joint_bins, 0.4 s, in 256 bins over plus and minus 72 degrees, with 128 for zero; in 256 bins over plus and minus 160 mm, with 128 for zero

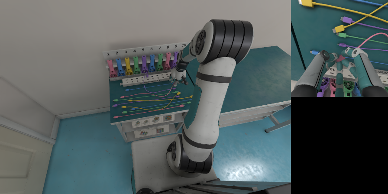R joints 17 28 109 0 35 -63, 574 -154 64, 12 -4 -99, 68 73 6, 13, tips 0 -14 146, 22 -8 146, 7 13 146, -8 12 146, -20 -6 146. Torso joints 622. Base. Head -10 56. Camera 13 174 756, 55 -10 -83, -17 -99 0

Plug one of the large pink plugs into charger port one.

121 132 123 130 120 82 1 128 128 128 128 128 128 128 128 128 128 128 128 128 128 128 128 128 128 128 128 128
